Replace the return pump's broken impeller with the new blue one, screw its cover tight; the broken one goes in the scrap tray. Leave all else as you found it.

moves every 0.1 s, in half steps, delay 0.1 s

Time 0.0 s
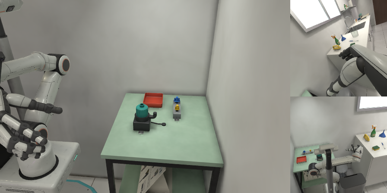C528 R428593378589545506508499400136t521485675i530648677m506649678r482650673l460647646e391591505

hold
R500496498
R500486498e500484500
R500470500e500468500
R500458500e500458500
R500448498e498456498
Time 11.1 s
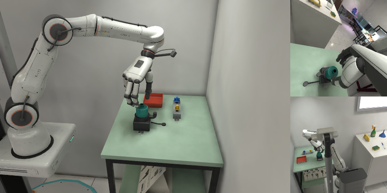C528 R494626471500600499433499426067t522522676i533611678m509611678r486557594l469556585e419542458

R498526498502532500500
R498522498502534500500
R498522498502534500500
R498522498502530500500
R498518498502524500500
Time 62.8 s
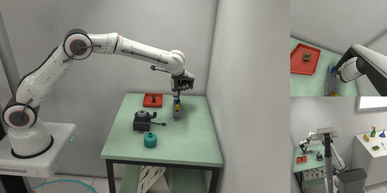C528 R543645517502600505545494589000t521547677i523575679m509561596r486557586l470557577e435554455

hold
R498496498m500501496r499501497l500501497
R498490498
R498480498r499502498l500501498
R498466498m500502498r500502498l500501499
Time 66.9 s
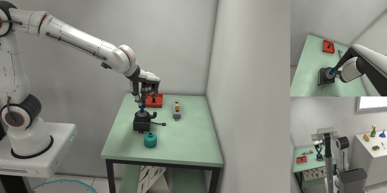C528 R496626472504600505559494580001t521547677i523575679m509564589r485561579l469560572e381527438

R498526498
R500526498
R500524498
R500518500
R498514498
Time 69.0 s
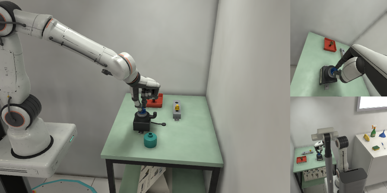C528 R496633472504600505558494581004t522545677i523577679m509564589r486561579l469560572e384528438

R498488498t500492500i498513500m500498506r500497504l501498505
R500478500t500487499i498517499m500499506r501496505l500498504
R500466500t500486499i498524500m500498511r500498508l501497508
R498458500502502500500t500485500i500517499m500500506r500499505l500499505
R498462498t500488500i500513499m499501505r500500504l500500504
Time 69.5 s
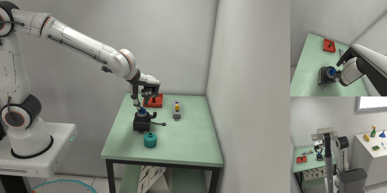C528 R496629472504600505558494581025t522532676i521595679m509563596r486558585l469557577e382528438

R498472498t500494500m499500503r500500503l501500502
R498484498t500499500i500503500m500499505r500500503l501500502
Rt500503500r500500503l501500502
Rt500504500m500500503r500500503l500500502
R500500500r500500503l500499502
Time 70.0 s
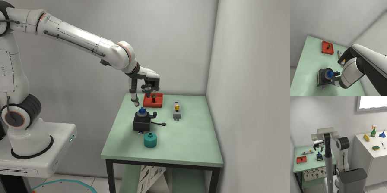C528 R496623472504600505559493580040t522523676i522607678m509562604r486557591l469557582e379527438

hold
Rt500496501i501506501m500500506
Rt499483502i502514502m499502527
Rt500469501i507530501m498531559l501500500
Rt500467498i508529499m500576563
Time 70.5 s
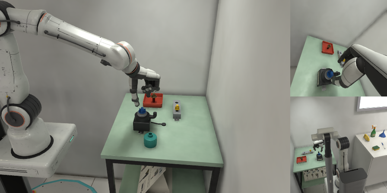C528 R496623472504600505559493580047t521520678i523614679m509561615r486557594l469556584e379527438

Rt501477497i509525497m501573541
Rt500488497m502549511
Rt500495499m501523500
hold
hold
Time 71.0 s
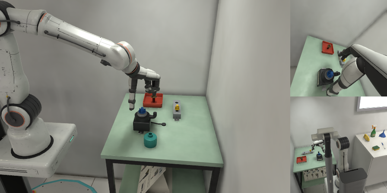C528 R496623472504600506559493580136t521485675i533649677m508643678r486557594l470556584e379527438

R501498488498500500500t500510502i500493501m500493500
R504498474t500512501i500487501m500488500
R508500455498498502500t500514501i500486501m500489500
R515502437498496502500t500511500i500489500m500489500
R520508424496496502500t500512500i500489500m500488500
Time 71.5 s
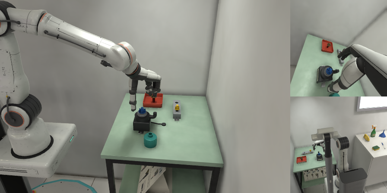C528 R497623467504600504559494581119t522497677i533636678m509638678r486557594l470556584e381527437

R519518414494496505500t500511500i500489500m500488500
R517536418494496505500t500511500i501489500m500488500
R516552428496496502500t500511500i501489500m500488500
R513560445496498502500t500510500i500490500m500489500
R510556457t500502500i500499500m500498500r500500499
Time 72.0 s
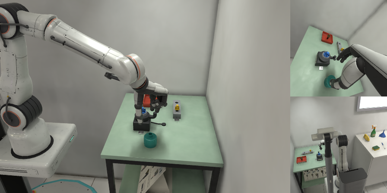C528 R501631446501600502555498583084t522514677i534618678m509619678r486557594l470556584e392529434

R506540471496498500500t500513499i499493500m500494499r500500497l500500497
R502526482t500501500i500498500m500498500r500499500l500500501
R499512492t500506499i500495499m500494499r500500499l501500500
Rt500496500i500501500m501500500r500500502l500500502
hold
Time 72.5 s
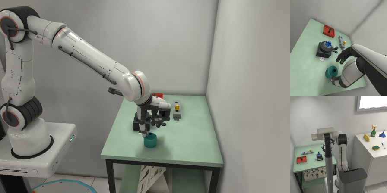C528 R503641439500600500554500584067t521523677i534611678m508611678r486557593l470556584e399531431

hold
R500512498m500501500
R500528498
R500540498
R500540498
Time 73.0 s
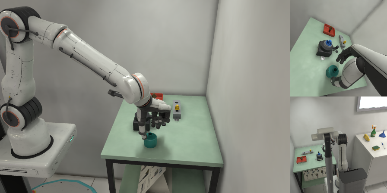C528 R503644438500600500554500584070t521521676i533612678m509612678r486557594l469556585e401532431

R498538498
R498530500
R498516500
hold
hold
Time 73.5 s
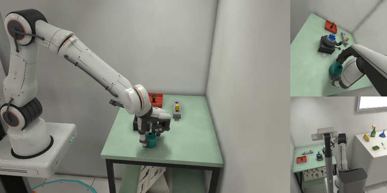C528 R503653438500600500554500584070t521521676i533612678m509612678r486557594l469556585e405533430

Rt500503500i500497500m500498500
Rt500509500i500491500m500492500
Rt500512500i500488500m500488500
Rt500511500i500487500m500488500
Rt500510500i500494500m500489500
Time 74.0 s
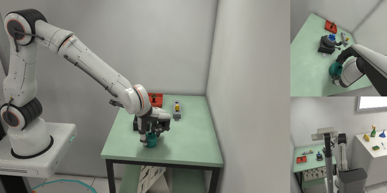C528 R503653438500600500554500584054t521529677i533603678m509605678r486557594l469556585e405533430

Rt500504499i500497499m500500499r500500499l501500499
Rt502517496i499492497m499496497r500500496l501500497
Rt503529492i498486496m499490495l501500496
R498498498t503530492i498484496m499488496r500500496
R498490498500496500500t502531492i498481496m500485496r500500496l501501496
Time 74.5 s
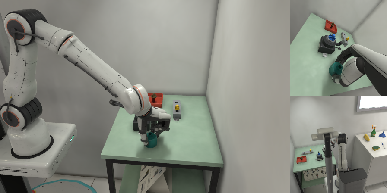C528 R503653438500600500554500584047t522532676i534601678m509600677r486557591l470556582e405533430

R498480500500492500500r500500496
R498468500500486500500r500501496l501501497
R498456500500480500500r500501496l500501497
R498440502500474500500
R497430508500470500500r499501496l500501497
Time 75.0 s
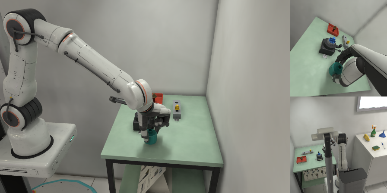C528 R503647438500600500545500589047t521532676i534600678m509600677r487557585l470557577e404533430

R492422525500468502500
R486418541500468502500m499486496r499501497l500501497
R483422556500470502500
R481434560500472502500t503531492r500502498l500501498
R483458556500470502500
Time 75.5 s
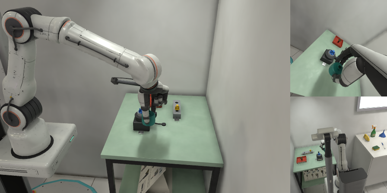C528 R501625448501600499516500599047t521532676i534600678m509600677r486558580l469559573e401532433

R486482545500466502500
R487498539502466504500r499502499
R489500537502466502500
R489502535500466502500
R487502535500466502500
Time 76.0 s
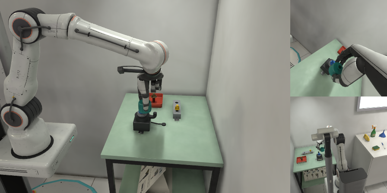C528 R498621459501600500488501599047t521532676i534600678m508600677r486561579l469560572e406533435

R489502535502464502500
R489500535502466502500
R489502531500470502500
R490502525500474500500
R494500519500482500500
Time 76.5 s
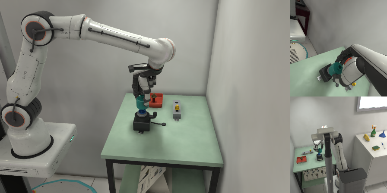C528 R495622469500600500455500589047t521532676i534600678m508600677r485561579l469560572e413536439

R495498510500490500500
R496498504500494502500
hold
R498498498
hold
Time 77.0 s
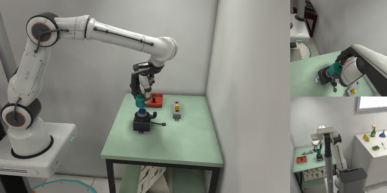C528 R495622472500600500448500585047t521532676i534600678m508600677r485561579l469560572e415537440

hold
hold
R498510498
R498522498
R500532498
R498534500
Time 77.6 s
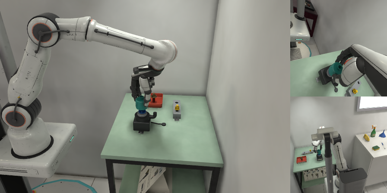C528 R495626471499600500448500586047t521532676i534600678m508600677r485561579l469560572e415537440

R498530500
R498520498
R498514498
R498512498
R498506498
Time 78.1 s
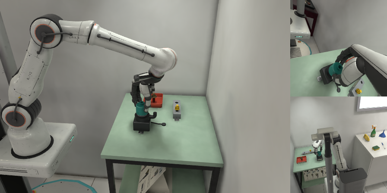C528 R495633471499600500448500586047t521532676i534600678m508600677r485561579l469560572e417538440

R498500498500500498500
hold
hold
R498500498500530500500
R498502498500562500500
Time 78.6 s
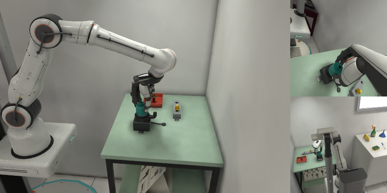C528 R495633472500600500456500590046t521532676i534600678m509599677r485561579l469560572e415537440

R498502498500586498500
R498500498500602498500
R498502498502600498500
R498502498502592496500
R496502500500582496500
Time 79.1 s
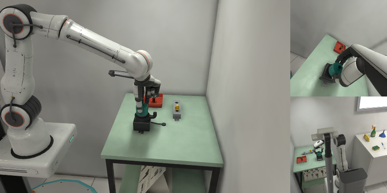C528 R495633471498600500532501595046t522532676i534600678m509599677r485561579l469560572e397530438

R496502500500574496500
R498502500500566498500
R498502500500554498500
R498502500500548498500
R498502500500544498500
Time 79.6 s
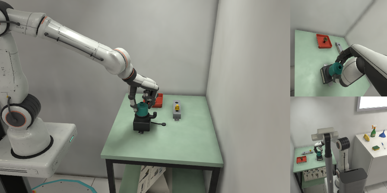C528 R495633471499600500581501559046t521532676i534600678m508599677r485561579l469560572e378527438

R498502500500540498500
R498502500500536498500t504532491i497482495m500487496
R498502502500534500500
R498502502498534500500
R498502502498534500500
